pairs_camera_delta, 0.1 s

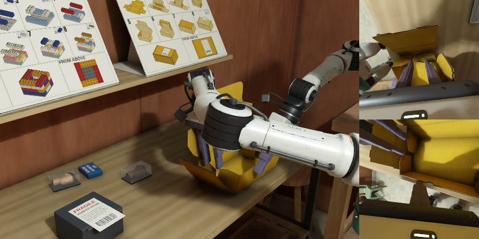R 231 146 1134, -46 88 8, 53 21 82, 0. L 98 124 1140, 16 87 47, -72 -22 66, 36. Base. Camera 618, 1 -93 -37

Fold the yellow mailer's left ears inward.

R: position x=-6 y=-1 z=+5 rotation rx=+0.1 ry=+0.0 rz=+0.1 grip=+1 | L: position x=+0 y=+9 z=+2 rotation rx=-1.2 ry=+0.1 rz=-0.5 grip=+1 | base forward=+0 left=+0 turn_left=+0.0
